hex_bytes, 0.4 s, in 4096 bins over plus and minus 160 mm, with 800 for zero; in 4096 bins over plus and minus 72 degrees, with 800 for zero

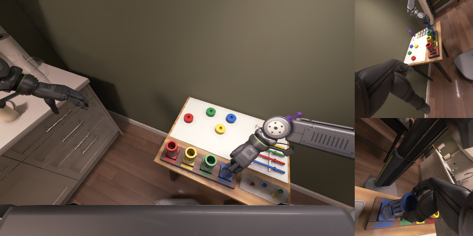R 230 533 152, -4 100 5, -76 0 -64, 43, tips 13 9 105, 20 64 105, 5 65 105, -9 35 47, -18 35 43. L -390 393 312, -1 100 0, -97 -1 -26, 81, tips 13 10 103, 18 -89 104, 3 -90 105, -11 -90 102, -24 -88 86. Base. Head 0 55. Camera 1561, 0 82 57, 100 0 0

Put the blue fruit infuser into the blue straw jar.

81B7FEA03800800800A768008008008008008008008008008008008008008008007FC7FD801800800800000800800800800800800800800800800800800800800800800800800800800
